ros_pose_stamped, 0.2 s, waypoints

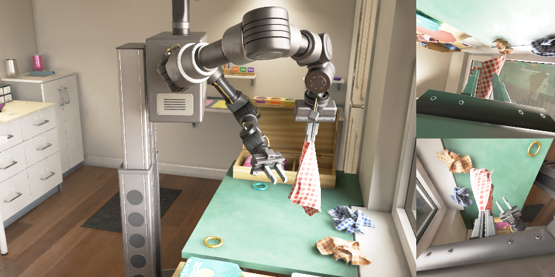R 465 -274 364, 1 34 -94, -100 3 0, 2. L 399 -135 166, 36 -87 -35, 92 39 0, 30. Base. Camera 209 -1473 742, -4 95 -31, 100 4 1
right_pose: {position: {x: 0.4645, y: -0.2741, z: 0.3641}, orientation: {x: -0.687, y: 0.706, z: 0.117, w: 0.124}}
right_gripper: {position: 0.0017}
left_pose: {position: {x: 0.3988, y: -0.1347, z: 0.1659}, orientation: {x: 0.453, y: 0.684, z: -0.317, w: 0.476}}
left_gripper: {position: 0.0300}
base: {forward: 0.0000, left: 0.0000, turn_left: 0.000}

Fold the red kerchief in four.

right_pose: {position: {x: 0.4652, y: -0.2739, z: 0.3640}, orientation: {x: -0.633, y: 0.756, z: 0.107, w: 0.126}}
right_gripper: {position: 0.0000}
left_pose: {position: {x: 0.3987, y: -0.1345, z: 0.1656}, orientation: {x: 0.453, y: 0.684, z: -0.317, w: 0.476}}
base: {forward: -0.0002, left: 0.0000, turn_left: 0.000}
